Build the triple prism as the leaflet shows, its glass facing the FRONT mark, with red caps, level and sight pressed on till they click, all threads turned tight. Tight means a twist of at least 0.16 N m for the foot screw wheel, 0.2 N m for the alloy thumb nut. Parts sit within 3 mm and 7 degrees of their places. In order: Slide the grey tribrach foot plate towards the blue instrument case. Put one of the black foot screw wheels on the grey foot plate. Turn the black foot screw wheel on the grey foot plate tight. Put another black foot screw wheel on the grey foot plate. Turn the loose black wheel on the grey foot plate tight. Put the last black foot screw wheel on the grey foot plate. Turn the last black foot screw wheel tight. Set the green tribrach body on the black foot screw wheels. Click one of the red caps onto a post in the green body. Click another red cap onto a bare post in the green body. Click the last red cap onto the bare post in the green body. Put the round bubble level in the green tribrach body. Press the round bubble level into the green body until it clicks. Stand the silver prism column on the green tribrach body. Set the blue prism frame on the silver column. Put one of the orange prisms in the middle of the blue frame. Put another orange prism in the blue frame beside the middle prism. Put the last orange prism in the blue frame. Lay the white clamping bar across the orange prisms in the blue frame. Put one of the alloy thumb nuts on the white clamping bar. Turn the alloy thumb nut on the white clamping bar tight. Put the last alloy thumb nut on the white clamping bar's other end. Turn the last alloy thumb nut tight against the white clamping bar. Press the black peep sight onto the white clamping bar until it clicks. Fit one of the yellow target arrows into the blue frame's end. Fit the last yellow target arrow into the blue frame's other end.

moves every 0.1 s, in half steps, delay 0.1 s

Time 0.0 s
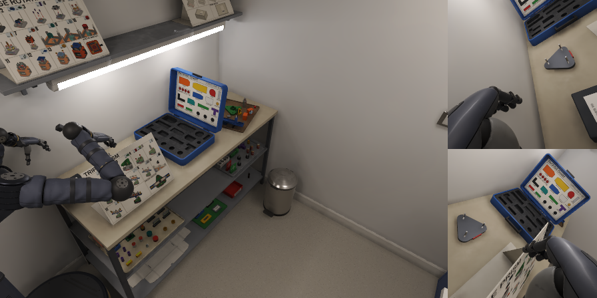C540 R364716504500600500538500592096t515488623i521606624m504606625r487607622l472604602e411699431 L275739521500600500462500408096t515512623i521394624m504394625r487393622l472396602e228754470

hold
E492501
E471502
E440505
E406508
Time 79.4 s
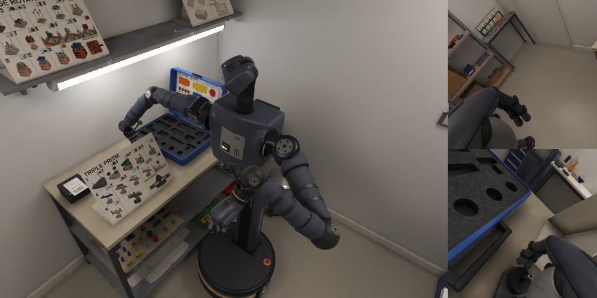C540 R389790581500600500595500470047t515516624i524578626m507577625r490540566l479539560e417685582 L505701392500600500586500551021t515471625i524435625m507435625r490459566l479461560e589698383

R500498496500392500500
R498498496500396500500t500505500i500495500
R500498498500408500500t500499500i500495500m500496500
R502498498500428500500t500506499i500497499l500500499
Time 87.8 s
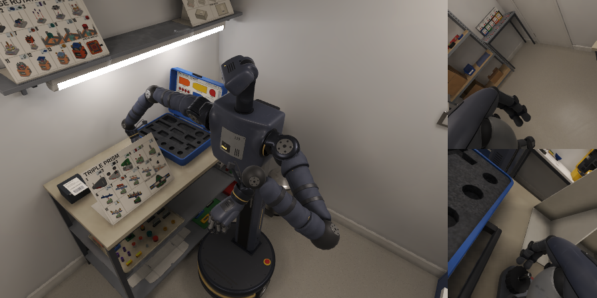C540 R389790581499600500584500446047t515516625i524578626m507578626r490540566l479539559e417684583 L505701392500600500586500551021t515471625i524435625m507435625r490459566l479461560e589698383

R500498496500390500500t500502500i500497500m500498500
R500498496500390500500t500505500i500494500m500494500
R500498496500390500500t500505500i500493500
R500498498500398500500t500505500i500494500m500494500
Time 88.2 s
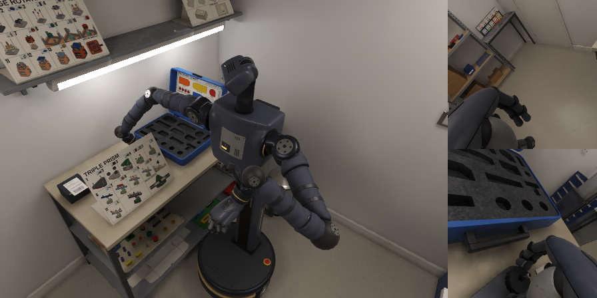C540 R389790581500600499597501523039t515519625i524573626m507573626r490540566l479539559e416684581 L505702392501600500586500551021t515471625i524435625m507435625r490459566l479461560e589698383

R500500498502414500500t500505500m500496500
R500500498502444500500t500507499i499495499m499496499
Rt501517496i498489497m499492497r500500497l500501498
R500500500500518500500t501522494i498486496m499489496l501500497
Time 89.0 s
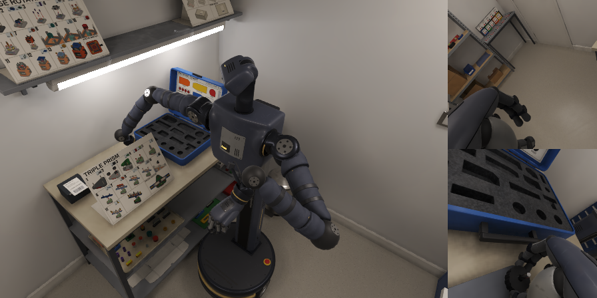C540 R389790581500600500599500512033t514522624i524570626m506570625r490540561l479540556e416685581 L505701392500600500586500551021t515471625i524435625m507435625r490459566l479461560e589698383

R500500500500608500500r500500497l500500498
R500500500500608500500t502513497l500500498
R500498500498608500500t503516497i499492498m500495498r500501497l500501498
R502498500498606500500t503520496i498490498m500493498l500501498
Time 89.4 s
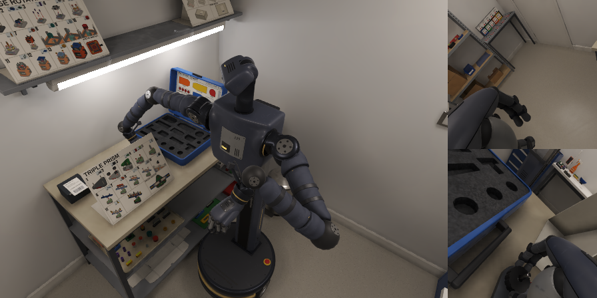C540 R389790581500600500583500445033t514522624i524569625m506569625r490540559l479540553e417685582 L505701392500600500586500551021t515471625i524435625m507435625r490459566l479461560e589698383

R502498498500602500500
R502498498500598500500t504521495i498489497m500491497r499501499l500501499
R502500498500598500500t504519496m500492498
R502500498500600500500t503516496i499490497m500494498r500501499
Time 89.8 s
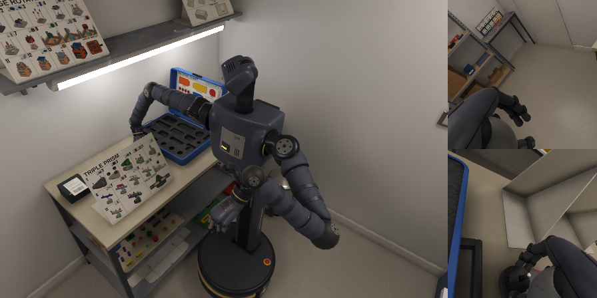C540 R388790581500600500514500401032t514522624i524569625m507569625r490541557l478542551e415676581 L505701393501600500586500551021t515471625i524435625m507435625r490459566l479461560e589698383

R504498498500602500500t503515497i499491498r500502499
R504500498500598500500t502514497i499492498m499495498
R504500500500588500500t503514497
R506498501500568500500t502508498i499496499m500497499e491484487
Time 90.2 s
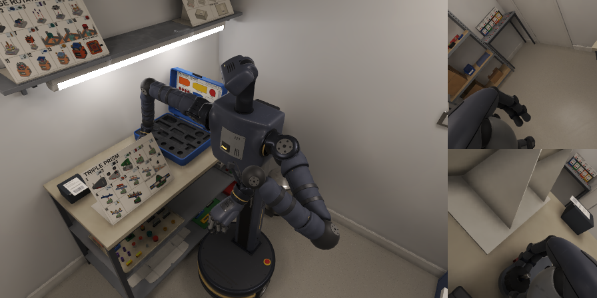C540 R388790581500600500446500416033t514522624i524569625m506569625r490543556l478542551e413670579 L505701392501600500586500551021t515471625i524435625m507435625r490459566l479461560e589698383

R506500499500540500500t500501500i500499500m501500500r500499500
R504500498500518500500t500498500i500501500m501501500
R504498498500506500500t500497500i500502500m500502500
Rt501496500i500503500m500503500
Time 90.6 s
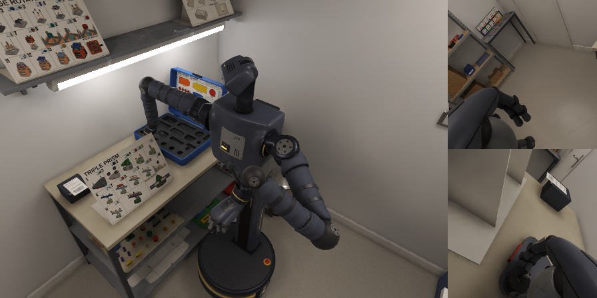C540 R389790581500600499430500428037t514520624i524572626m507571625r490542556l478542551e413668577 L505701392501600500586500551021t515471625i524435625m507435625r490459566l479461560e589698383

Rt501495500i500506500m500506500r500499502l500499501
Rt501497500m500506500r500499504l501498503
Rl501497504
R500500500500490500500m500501500r500499507l501499505
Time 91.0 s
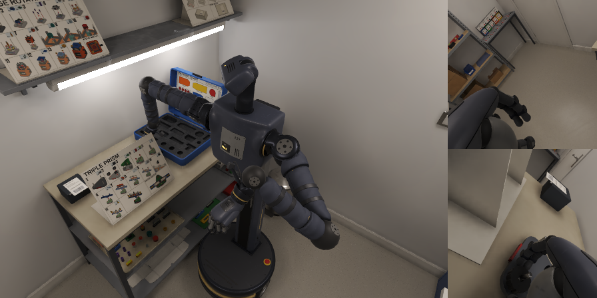C540 R389790581500600499430500428047t515516624i524577626m507578625r490541559l479540554e413668577 L505702392500600500586500551021t515471625i524435625m507435625r490459566l479461560e589698383

R500500500500460500500r500499505
R500500498500430502500r500500504l500500503
R500500498500408502500r500500502
R500500500500398500500r500500502l500500502
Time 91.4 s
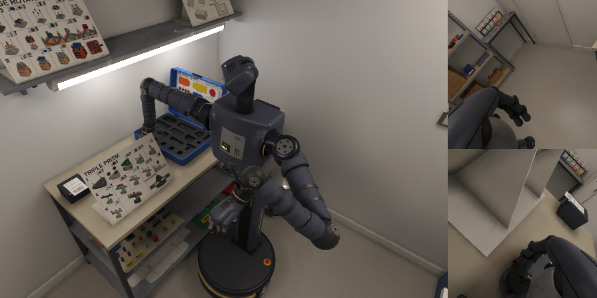C540 R389790580499600499460499408047t515516624i524578626m507578625r490540564l479539558e413670578 L505702392500600500586500551021t515471625i524435625m507435625r490459566l479461560e589698383

R500500502500398498500
R500500502500402500500
R502500502500404500500
R500500502502402500500
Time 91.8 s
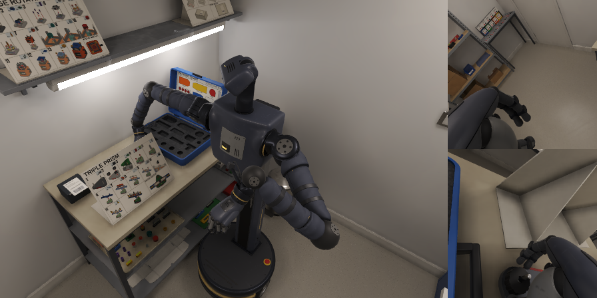C540 R389790581499600499541499409047t515516624i524578626m507578625r490540566l479539559e416679582 L505701392500600500586500551021t515471625i524435625m507435625r490459566l479461560e589698383

R500500502502398500500
R500500500502396500500
R500500498500392500500
R500498496500388498500t500501500i500498500m500498500
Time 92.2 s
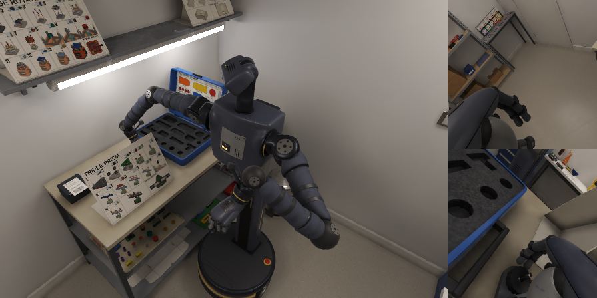C540 R389790581499600499593500463047t515516624i524578626m507578625r490540566l479539559e417685583 L505701392500600500586500551021t515471625i524435625m507435625r490459566l479461560e589698383

R498498498502386500500t500505500i500495500m500495500
R498498496500386500500i500495500
R500498496500396500500i500494500m500495500
R500500498500412500500t500504500i500495500m500495500
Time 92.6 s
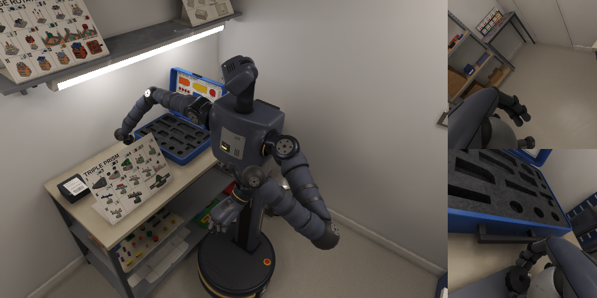C540 R389790581500600499591500542038t515520624i524573626m507573625r490540566l479539559e416683581 L505702392501600500586500551021t515471625i524435625m507435625r490459566l479461560e589698383

R502500498500442500500i500499500
Rt500500501m499500500
R500500500500516500500t500510498i499493498m500495498r500500499
R498500500500548500500t501524493i498485496m499488495r500500497l500500498
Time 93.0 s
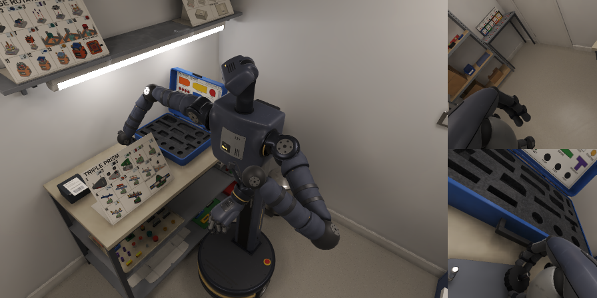C540 R389790581500600499580500560035t515521625i524571626m506571625r490540566l479539559e416681581 L505701392500600500586500551021t515471625i524435625m507435625r490459566l479461560e589698383

R500502500500576500500t504537486i498480494m499482493l501500497
R500500500500592500500t505533488r500500497
R502500500500598498500i497481495r500500497l501501498
R502500500500600498500t504531489m500484494r500500497l500500498
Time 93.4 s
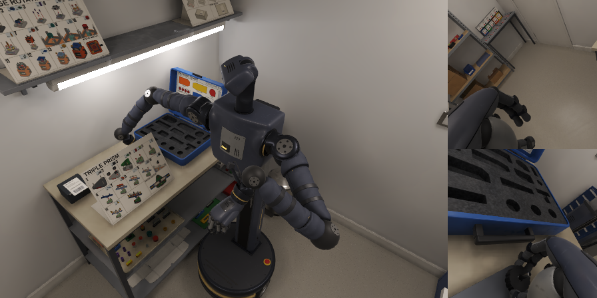C540 R389790581500600500600500501031t514524624i525569625m505569625r490540562l479540556e417686582 L505701392500600500586500551021t515471625i524435625m507435625r490459566l479461560e589698383

R502500500500600500500t504528490i497484495m501486495r500500497l500500498
R502500500500600500500t504525492i498486496m501488496r500500497l500500498
R502500500500600500500t504522494i498487497m500489497l500501498
R502500500498596500500t504521495i498489497m500491497r500501497l500501498
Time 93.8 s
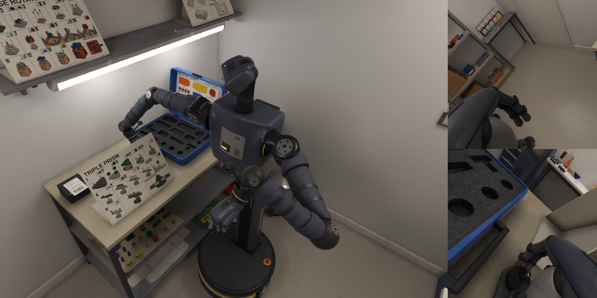C540 R389790581500600500580500440031t513523624i524569625m506569625r490540559l479540554e417685583 L505702392500600500586500551021t515471625i524435625m507435625r490459566l479461560e589698383

R502500500498592502500t504519495l500501498
R502500500500590500500t504518496i498490498m500492498l500501498
R502500500500584500500t504519496r499501499
R502500500500574500500t504521495i498489497m500491497
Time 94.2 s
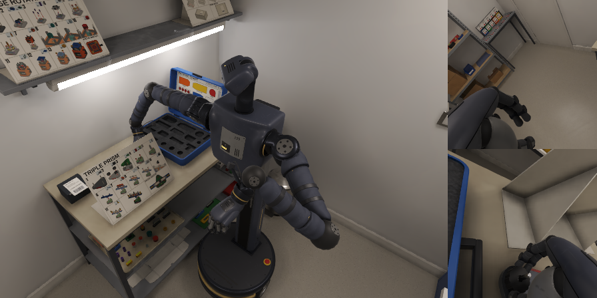C540 R389790581500600499524499403032t514522624i524569625m506569625r490541557l478541552e416678582 L505702392500600500586500551021t515471625i524435625m507435625r490459566l479461560e589698383

R504500500500564500500r499502499
R504500500500558500500t503520495
R504500500500560500500
R502500500500568500500
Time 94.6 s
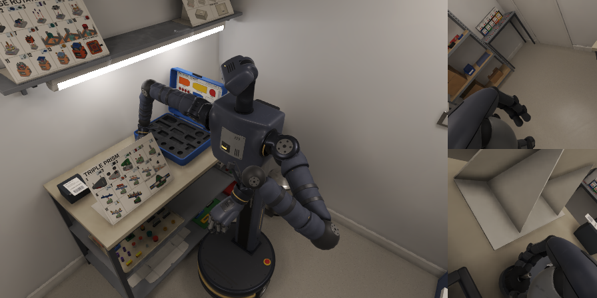C540 R389790581500600499471499404032t512523624i524569625m507570625r490543556l478542551e414672579 L505702392501600500586500551021t515471625i524435625m507435625r490459566l479461560e589698383

R502500500502568500500t507520495
R502500500502560500500
R502500502500540500500
Rt511520495m499489496
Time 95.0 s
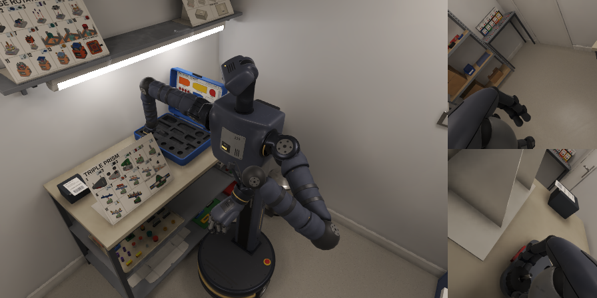C540 R389790581500600499435500424031t509523624i525568625m507570625r490543556l478542551e413669578 L505702392500600500586500551021t515471625i524435625m507435625r490459566l479461560e589698383

hold
Rt513520495
R502500502502502500500
R502500502500516500500
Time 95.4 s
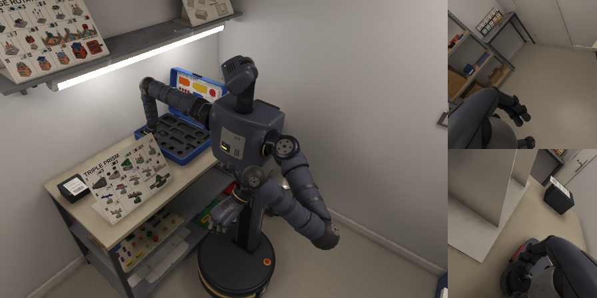C540 R389790581500600500434500425031t510523624i525569625m507570625r490543556l478542551e413669578 L505702392500600500586500551021t515471625i524435625m507435625r490459566l479461560e589698383

R502500502500534500500t513521494i497489497m499488496
R502500502500532500500
Rt515521495i497488497
hold
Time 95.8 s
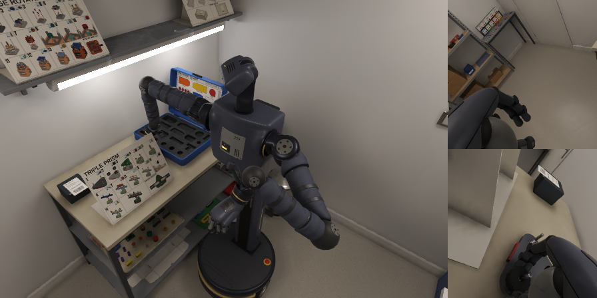C540 R389790581500600499422499437031t510524623i524569625m507570625r490543556l478542551e413668577 L505702392501600500586499551021t515471625i524435625m507435625r490459566l479461560e589698383

Rt516521494
R502500500t513519495i497488497m499489496
Rt507508499i499495499m499495499
Rt500499500i500501500m500501500
Rt500498500i500502500m500502500
Rt500497500i500503500m500503500
Rt500496500i500503500m500503500
Rt502493501i499507500m500507500r500498502l500499501
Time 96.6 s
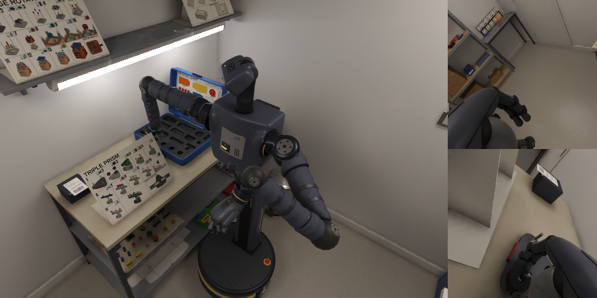C540 R389790581500600499422499438037t510521624i525573626m506574626r490543556l478542551e413668577 L505702392500600500586500551021t515471625i524435625m507435625r490459566l479461560e589698383

Rt504495501m500505500r500498506l500499503
Ri499504500m500503500r500500505l500499503
Rt503499500r500500503l501499506
Rr500500502l501500503
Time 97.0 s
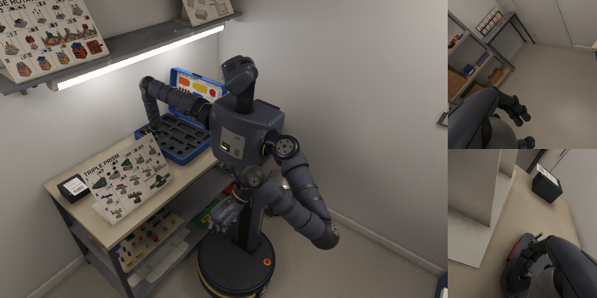C540 R389790581500600499422499438048t513516625i524579626m507579626r490541561l478541554e413668577 L505702392500600500586500551021t515471625i524435625m507435625r490459566l479461560e589698383

Rr500500502l500500503
Rt501500500r500500502l500500502
Rr500500502
R500498500r500500502
R500486500r500500502
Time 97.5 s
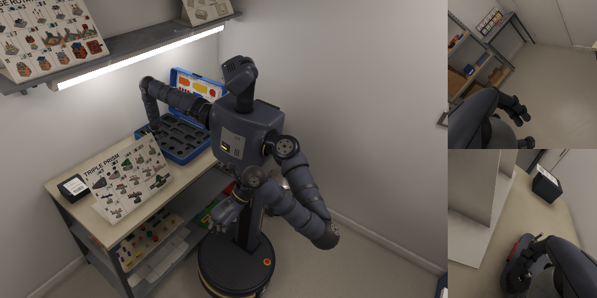C540 R389790581500600499422499438049t515515624i524579626m507579626r490541564l478540559e413668577 L505701392500600500586500551021t515471625i524435625m507435625r490459566l479461560e589698383

R500470500l501499501
R498458496490500495500r500499501
R497452488479500486500t500498500i500501500m500501500e488476475
R494456475472498479500t500497500i500503500m500502500
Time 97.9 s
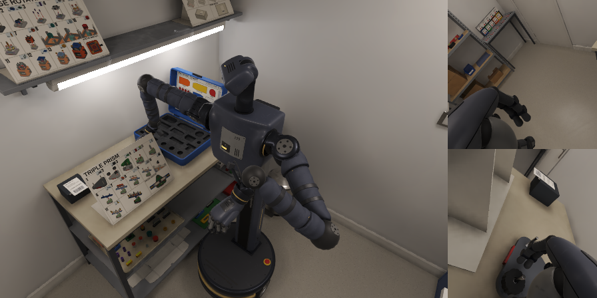C540 R389785580501600497422499438049t515515624i524579626m507579626r490541565l479539559e412664575 L505701392500600500586500551021t515471625i524435625m507435625r490459566l479461560e589698383

R492466461468498473500
R477478446469498471500
R460488432474498473500
R439494422482500482500
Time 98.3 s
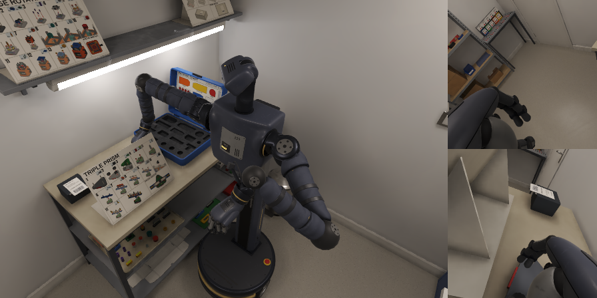C540 R386777570521594474423500437054t515513624i524581626m507581626r490540566l479539560e410663572 L505701392500600500586500551021t515471625i524435625m507435625r490459566l479461560e589698383

R418494416491504493500
R404490416500508504500e493502489
R395486419505512513500e492496483
R395478423510514519500
